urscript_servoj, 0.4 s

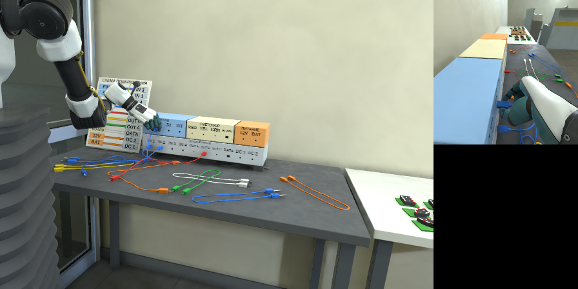R joints 33 9 63 -42 -95 136, 529 -466 145, 42 -39 -82, -68 -73 0, 6, tips 12 33 123, 15 63 126, 7 45 62, -10 43 56, -22 41 51. Torso joints 417. Base. Camera -819 -388 395, 94 -25 -23, -25 -97 6
servoj([0.5728, 0.1658, 1.1020, -0.7244, -1.6539, 2.3676])
rq_move(239)
set_thumb([0.012, 0.033, 0.123])
set_index([0.015, 0.063, 0.126])
set_middle([0.007, 0.045, 0.062])
set_ring([-0.010, 0.043, 0.056])
set_little([-0.022, 0.041, 0.051])
set_torso([0.417])
set_base([0.000, 0.000, 0.0000])

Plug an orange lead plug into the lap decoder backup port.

servoj([0.5677, 0.1651, 1.1127, -0.7248, -1.6588, 2.3641])
rq_move(212)
set_thumb([0.014, 0.025, 0.124])
set_index([0.015, 0.069, 0.126])
set_middle([0.007, 0.044, 0.071])
set_ring([-0.010, 0.040, 0.062])
set_little([-0.021, 0.040, 0.057])
set_base([0.000, 0.000, -0.0003])
